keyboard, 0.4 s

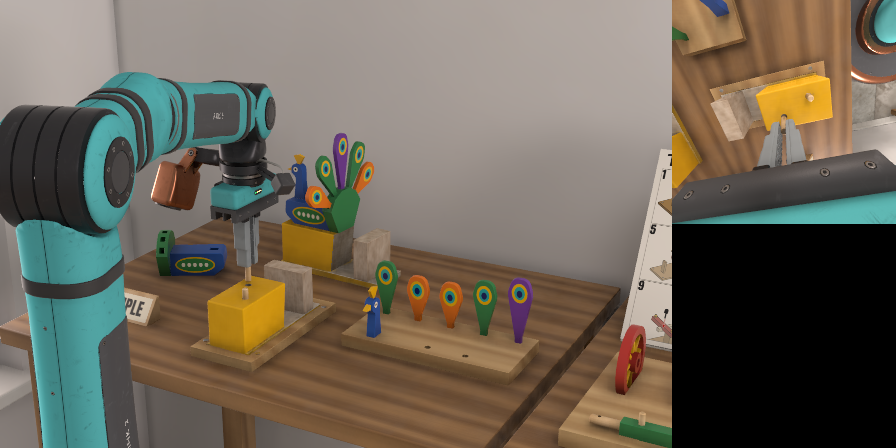R -142 611 1570, 0 100 0, -50 0 -86, 7. Base. Camera 745, -1 34 94, 100 1 0

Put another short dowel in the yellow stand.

> f11 x7
